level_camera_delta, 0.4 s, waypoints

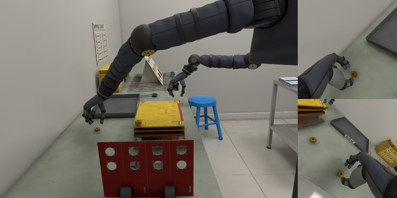R 149 397 1378, 0 100 0, -100 0 -1, 36, tips 15 21 125, 24 72 125, 6 73 125, -10 41 66, -21 39 60. L -259 398 1014, 0 100 -1, 97 0 -22, 36, tips 15 -21 124, 24 -72 126, 6 -72 126, -10 -40 66, -21 -39 60. Base. Camera 448, -1 29 96, 100 5 0

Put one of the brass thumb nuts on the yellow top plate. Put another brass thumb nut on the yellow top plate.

R501536499500500500499t500500499i500500500m500500500r500500500l500500500 L500535501501500500501t500500500i500500500m500500500r500499499l500501500 B500500500
